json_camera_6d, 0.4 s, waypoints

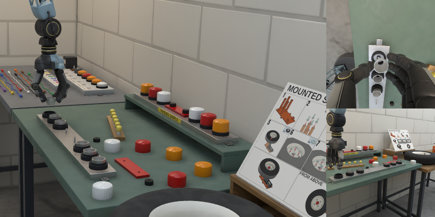R -456 -50 2174, -2 97 26, 90 -9 42, 36, tips 0 -29 176, 30 25 178, 0 30 179, -30 26 178. Camera 1448, 5 -97 -24
{"arm": {"position": [-0.456, -0.050, 2.174], "rotation": [-0.432, -0.243, 0.869, 0.902, -0.094, 0.422], "gripper": 0.036, "thumb": [0.000, -0.029, 0.176], "index": [0.030, 0.025, 0.178], "middle": [0.000, 0.030, 0.179], "ring": [-0.030, 0.026, 0.178]}}

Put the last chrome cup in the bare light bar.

{"arm": {"position": [-0.456, -0.047, 2.174], "rotation": [-0.435, -0.244, 0.867, 0.900, -0.094, 0.425], "gripper": 0.020, "thumb": [0.000, -0.022, 0.174], "index": [0.030, 0.024, 0.177], "middle": [0.000, 0.021, 0.176], "ring": [-0.030, 0.024, 0.177]}}
